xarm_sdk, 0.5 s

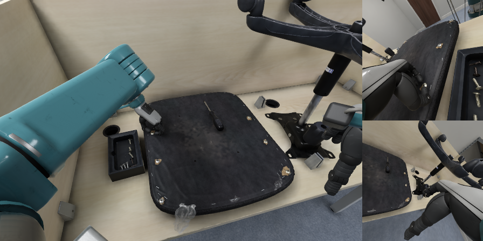R 427 -85 345, 0 0 -100, 100 0 0, 96, tips 15 -12 123, 21 106 124, 4 106 125. L 507 388 65, 0 0 -100, -16 99 0, 7, tips 17 -31 106, 18 -63 107, 6 -43 74. Camera 148 43 596, 62 37 -69, 51 -86 0
right.set_servo_cartesian([426.9, -84.9, 344.9, -180.0, 0.0, 90.0])
right.set_gripper_position(850)
right.move_thumb(15.0, -12.0, 123.1)
right.move_index(21.2, 105.6, 124.3)
right.move_middle(4.0, 106.3, 125.3)
left.set_servo_cartesian([506.5, 387.9, 65.4, -179.9, 0.0, -170.6])
left.set_gripper_position(63)
left.move_thumb(17.5, -31.1, 106.2)
left.move_index(17.9, -63.0, 107.1)
left.move_middle(6.5, -43.3, 73.8)

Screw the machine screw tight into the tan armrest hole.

right.set_servo_cartesian([426.7, -85.1, 345.0, -180.0, 0.0, 90.0])
left.set_servo_cartesian([506.6, 390.0, 63.9, -179.8, 0.1, -106.7])
left.set_gripper_position(12)
left.move_thumb(18.2, -33.8, 105.5)
left.move_index(18.1, -60.9, 106.6)
left.move_middle(6.5, -43.3, 71.4)
